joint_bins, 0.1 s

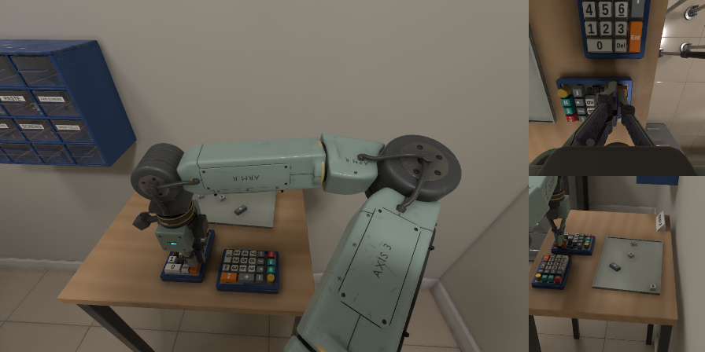R joints 49 108 -77 134 -68 87 5, 533 122 52, 0 0 -100, -99 15 0, 0. Torso joints 568. Base. Camera 241 -8 510, 78 -7 -62, -10 -100 0

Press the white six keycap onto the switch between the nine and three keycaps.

128 128 129 128 129 128 128 0 128 128 128 128
